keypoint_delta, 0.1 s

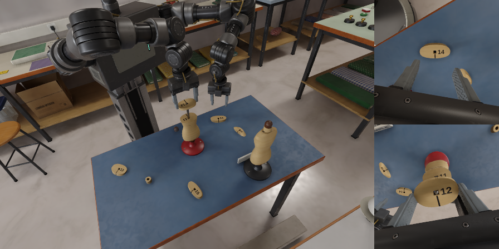R -61 517 647, 1 100 0, -91 1 -41, 78. L 97 687 827, 0 100 0, 96 0 -27, 62. Base. Camera 809, -8 71 70, 99 11 0

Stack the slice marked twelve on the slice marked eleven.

R500513500496500498505500502 L500500500 B500500500
